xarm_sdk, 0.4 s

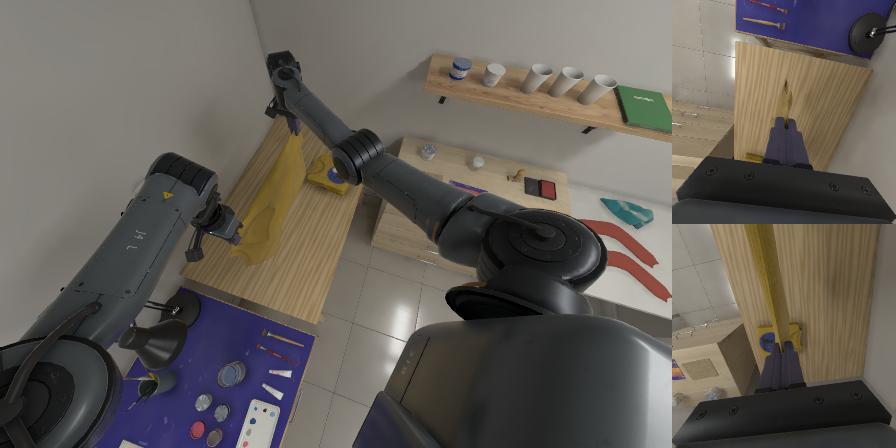R 671 -498 489, -1 0 -100, 96 27 -1, 5. L 553 -79 489, 1 0 -100, 96 27 1, 4. Base. Head -56 65. Camera 194 -50 1065, 24 -35 -90, -83 -56 0
right.set_servo_cartesian([671.1, -498.5, 488.9, -179.6, 0.1, 105.9])
right.set_gripper_position(41)
left.set_servo_cartesian([553.3, -79.5, 488.8, 179.6, 0.2, 105.8])
left.set_gripper_position(33)
base.move(0.0, 0.0, 0.0)
head.move(-55.9, 64.8)

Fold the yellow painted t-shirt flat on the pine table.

right.set_servo_cartesian([656.8, -497.1, 485.2, -180.2, 0.4, 105.4])
right.set_gripper_position(33)
left.set_servo_cartesian([540.7, -77.1, 484.9, 179.1, 0.0, 105.3])
left.set_gripper_position(8)
base.move(0.1, 0.0, 0.0)
